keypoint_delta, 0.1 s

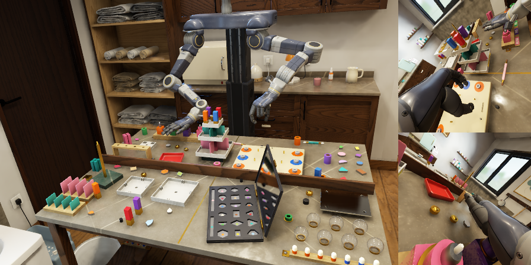R -177 724 1555, -36 89 -29, -68 -46 -57, 30, tips 55 104 75, 27 143 97, 4 153 102, -18 142 101, -40 123 85. L 240 579 1402, -6 100 -3, 94 7 33, 46, tips 15 -16 125, 24 -78 126, 6 -78 125, -10 -40 66, -22 -39 59. Base. Camera 752, -4 40 91, 100 9 0

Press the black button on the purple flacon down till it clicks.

R500508502498500498492493494t500500500i500500500m500500500r499503496l501500500 L499500497503501502495500499t500500500i500500500m500500500r500500500l500500500 B500500500
